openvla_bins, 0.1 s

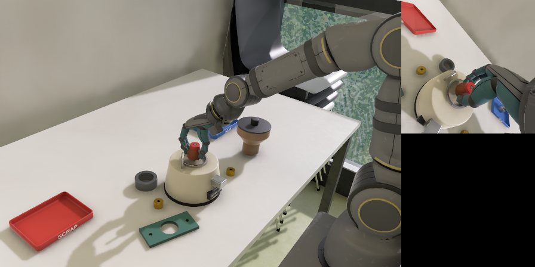R -15 43 889, -6 86 50, -79 -35 50, 27, tips 13 19 104, 20 59 105, 6 59 105. Base. Camera 1334, 6 -86 -50

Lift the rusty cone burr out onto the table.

128 123 125 128 128 128 38 128 123 130 129 130 129 127 130 128 128 128 128
